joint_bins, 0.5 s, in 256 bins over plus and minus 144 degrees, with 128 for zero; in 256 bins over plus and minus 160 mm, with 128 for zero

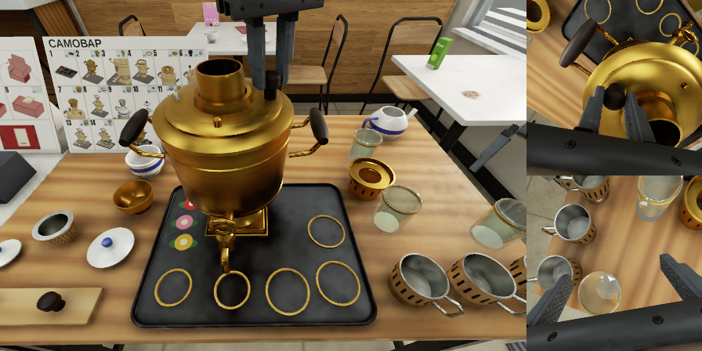R joints 74 75 -69 76 -68 108 -114, 380 -433 142, -24 44 -87, 87 49 1, 110. L joints 114 9 -84 76 -69 104 -80, 431 -10 312, 1 -1 -100, -49 87 -2, 25. Torso joints 346. Base. Head 0 46. Camera 120 0 440, 69 0 -72, 0 -100 0

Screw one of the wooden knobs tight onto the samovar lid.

128 128 128 128 128 128 128 255 128 128 128 127 128 128 78 33 128 128 128 128 128 128
